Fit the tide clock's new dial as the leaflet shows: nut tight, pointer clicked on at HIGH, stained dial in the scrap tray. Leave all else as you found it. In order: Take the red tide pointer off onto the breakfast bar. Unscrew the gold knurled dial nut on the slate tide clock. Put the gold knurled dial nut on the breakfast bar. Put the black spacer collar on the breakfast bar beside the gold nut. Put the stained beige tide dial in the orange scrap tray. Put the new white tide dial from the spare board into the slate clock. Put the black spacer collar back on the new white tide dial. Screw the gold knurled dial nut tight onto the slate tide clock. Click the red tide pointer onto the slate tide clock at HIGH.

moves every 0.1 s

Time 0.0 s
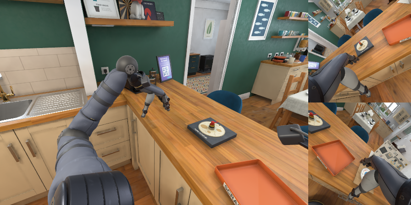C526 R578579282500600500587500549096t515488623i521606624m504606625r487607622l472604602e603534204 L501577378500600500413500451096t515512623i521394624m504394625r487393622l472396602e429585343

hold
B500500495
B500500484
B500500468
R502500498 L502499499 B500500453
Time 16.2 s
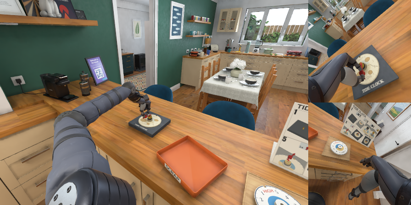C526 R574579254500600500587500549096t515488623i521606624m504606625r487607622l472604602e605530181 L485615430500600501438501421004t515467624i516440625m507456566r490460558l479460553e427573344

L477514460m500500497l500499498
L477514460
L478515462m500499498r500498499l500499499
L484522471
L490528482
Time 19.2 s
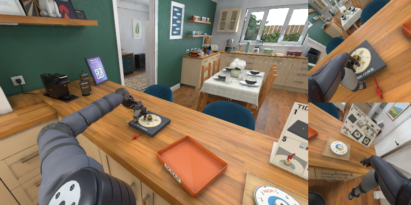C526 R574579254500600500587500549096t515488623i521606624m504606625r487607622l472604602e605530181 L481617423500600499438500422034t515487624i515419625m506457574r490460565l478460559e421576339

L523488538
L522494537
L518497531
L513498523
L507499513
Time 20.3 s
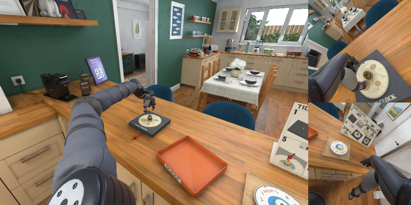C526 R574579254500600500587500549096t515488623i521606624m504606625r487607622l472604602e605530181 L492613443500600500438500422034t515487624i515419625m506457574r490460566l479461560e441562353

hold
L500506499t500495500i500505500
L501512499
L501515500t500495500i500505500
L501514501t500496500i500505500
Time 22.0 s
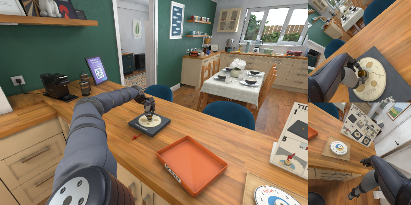C526 R574579254500600500587500549096t515488623i521606624m504606625r487607622l472604602e605530181 L493622442500600500438500422011t516473624i516437625m506457573r490460565l479461558e442562354

L499499499500498500500m500500497r500500497
L499500499500486500500t501483495i502518494m500500497r500500497l501499498
L500500499500473500500t501486496i500516494m500500497r500500497l500500498
L499499499500466500500t503483495i501520493m500500497r500500497l500500498
L499500500500463500500t503481494i502522491m500500497r500500497l500500498
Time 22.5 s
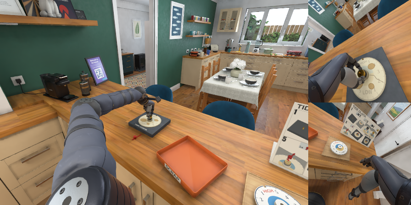C526 R574579254500600500587500549096t515488623i521606624m504606625r487607622l472604602e605530181 L493622442500600500468500405010t515472624i516437626m506456568r490460560l479461554e441563353

L499500499500461501500m500500497l500499498
L499499499500458501500t503481494i504522492m500500497r500499498l500499498
L499499499500462501500
L499499498500478501500m500499498l500499499
L500499498r499499499l500499499
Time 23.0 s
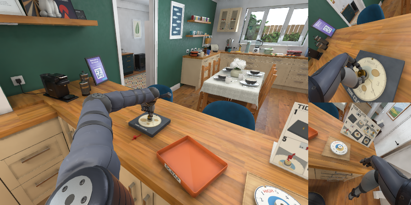C526 R573579254500600500587500549096t515488623i521606624m504606625r487607622l472604602e605530181 L492622443500600500531500405010t516472624i517437626m506456564r491459557l479459552e449560356

L500499498500499500500
hold
Lr500498499
Lt501488497i501515495r500499499
Lt500497499i500504499r500501500
L500499496t500501500i500499500
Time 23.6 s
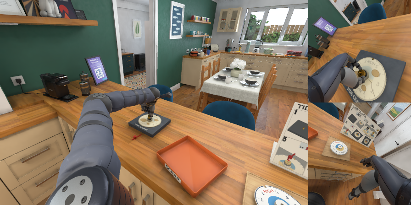C526 R574579254500600500587500549096t515488623i521606624m504606625r487607622l472604602e605530181 L493622442500600501532501405012t516472624i516435626m506455563r490459556l478459551e450560356

L502498490t500502500i500498500
L501498486499501500500t500504500i500498499
L493499483499502500500t500506500i500499499m500500501r500500501l500500501
L488500480499503500500t500511500i500496498m500501505r500502503l500501503
L494499479499504500500t499508500i499500498m500500506r500501506
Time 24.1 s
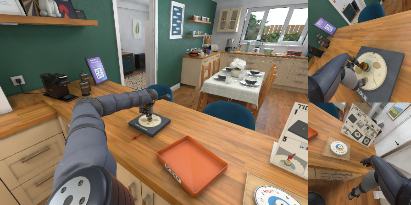C526 R574579254500600500587500549096t515488623i521606624m504606625r487607622l472604602e606530181 L490622435500600500530500405027t516481624i516422625m506456566r490460559l478459553e442562353

L505499482500504500500t499505501m500500506r500500504l501502505
L514500490500503500500m500500506r500500503l500500503
L520500498499503500500r500500502l500500503
L523500506499504499500i501500501m500500503r500500502
L524500512500505499500r500500502l500500502
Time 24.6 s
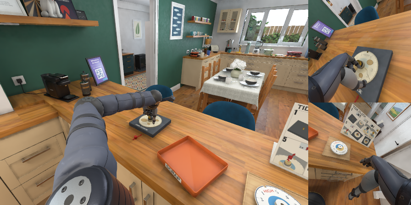C526 R574579254500600500587500549096t515488623i521606624m504606625r487607622l472604602e606530182 L498622433500600500524500403027t515484625i515427625m506456574r490460564l478460558e443562355

L512500516500504500500r500500502
L498501515500504500500i500495501l501500501
L484500508500503500500i500499500l501501501
L477498501500503499500
L476499495500503500500i499501500
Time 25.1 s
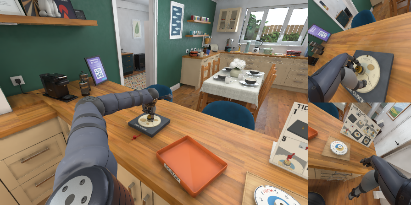C526 R573579254500600500587500549096t515488623i521606624m504606625r487607622l472604602e605530181 L494622437500600500517500401033t515484625i517416626m506456574r490460565l479461559e443562354

L477500489500502501500
L487499484500502500500i498510500
L500498484500503500500i500511499
L512499489500503500500i500503500
L519501496500503500500i500499500
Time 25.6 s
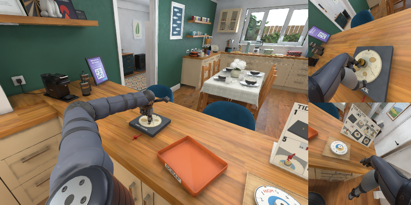C526 R574579254500600500587500549096t515488623i521606624m504606625r487607622l472604602e606530182 L492621431500600500512500401028t515484625i514426625m506456574r490460565l479461559e436565351

L522501503500503500500
L521500509500504500500i501496500
L510500514500503500500i501495500
L498500514500503500500
L487500510500503500500
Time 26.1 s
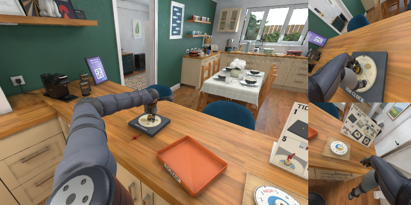C526 R573579254500600500587500549096t515488623i521606624m504606625r487607622l472604602e605530181 L497622436500600500506500400030t515484625i515422625m506456574r490460565l479461559e442562354

L478499504500503500500i500501500
L474500498500503500500i499500500
L475501493500502500500i498504500
L484500486500502500500i498509500
L497499483500503500500i499511500e488509491
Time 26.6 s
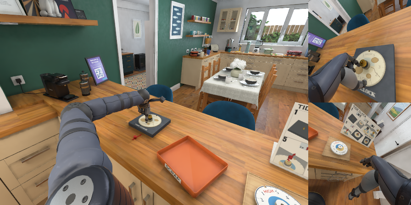C526 R574579254500600500587500549096t515488623i521606624m504606625r487607622l472604602e606530181 L488622433500600500500500400030t515484625i515422626m506456574r490460565l479461559e434565349

L511498487500503500500
L520499494500503500500i500501500
L523501501500503500500i500498500
L521501506500503500500i501495500
L511501512499503500500i500494500
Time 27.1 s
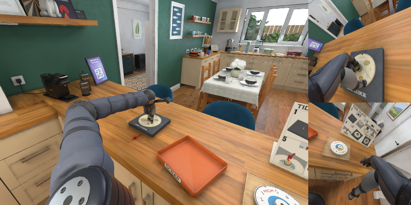C526 R574578254500600500587500549096t515488623i521606624m504606625r487607622l472604602e605529181 L497621433500600500495500400029t515484625i515423625m506456574r490460565l479461559e437564351

L500500514499503500500i500498500
L488499511500503500500
L479499506501503500500
L475500501500503500500i500501500
L474501496500502500500
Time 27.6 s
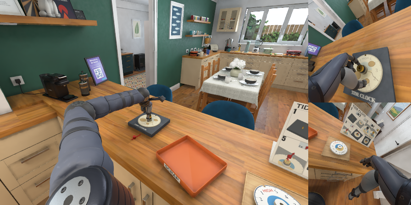C526 R573579254500600500587500549096t515488623i521606624m504606625r487607622l472604602e605529181 L489621437500600500488500401033t515484625i516415626m506456574r490460565l479461559e435565350

L481500489500502500500i498509500
L494499484500502500500i499511500
L509498485500503500500
L518500490500503501500i500501500
L523501497500503500500i500498500
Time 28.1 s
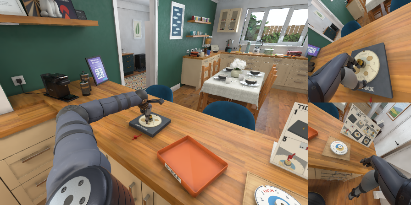C526 R574578254500600500587500549096t515488623i521606624m504606625r487607622l472604602e605530182 L491621431500600500483500401027t515484625i514427625m506456574r490460565l479461559e431567348

L522500504500504500500i501496500
R501500500 L512500511499503500500i501496500
L502500514500503500500
L490500512500503500500
R499500500 L481499509500503500500
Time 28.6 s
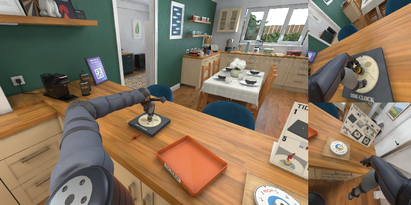C526 R574578254500600500587500549096t515488623i521606624m504606625r487607622l472604602e605530181 L494621436500600500477500403030t515484625i517422626m506456574r490460565l479461559e436564351

L476499505500502500500i499501500
L474501499500502500500
L479501491500502500500i498508500e483510488
L491500485500502500500i499510500e486512490
L507498484500503500500e493507495
